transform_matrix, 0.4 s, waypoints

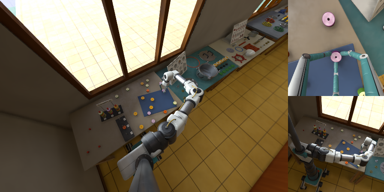R 447 -624 25, 0 0 -100, -89 -45 0, 34, tips 0 -23 199, 21 12 199, -20 11 199. Base. Camera 33 -50 1093, 40 -26 -88, -55 -83 0
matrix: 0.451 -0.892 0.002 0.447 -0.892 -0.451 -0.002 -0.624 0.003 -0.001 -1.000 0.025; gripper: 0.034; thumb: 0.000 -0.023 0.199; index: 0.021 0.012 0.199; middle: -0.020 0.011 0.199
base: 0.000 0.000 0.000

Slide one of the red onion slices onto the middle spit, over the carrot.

matrix: 0.451 -0.892 0.002 0.445 -0.892 -0.451 -0.002 -0.568 0.003 -0.001 -1.000 0.062; gripper: 0.018; thumb: 0.000 -0.014 0.197; index: 0.008 0.005 0.195; middle: -0.008 0.004 0.195
